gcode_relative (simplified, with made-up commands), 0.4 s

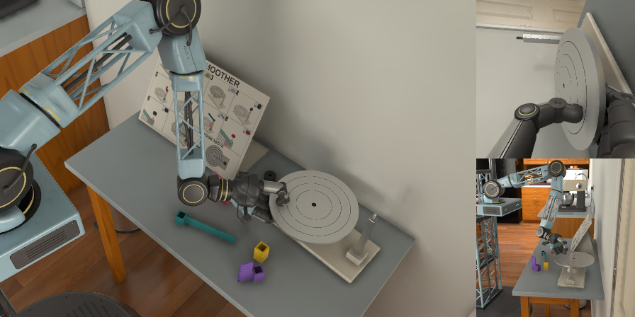R 697 -248 932, 78 -59 -19, -13 13 -98, 0, tips 0 26 139, 30 48 179, 0 49 179, -30 50 178. Base. Camera 16 -740 2026, 45 48 -76, 77 -64 6

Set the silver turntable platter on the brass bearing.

G91 G1 X-0.2 Y-0.3 Z-14.2 A0.0 B0.0 C0.0 S0.0
M100 (thumb) 0.0 -1.9 -0.9
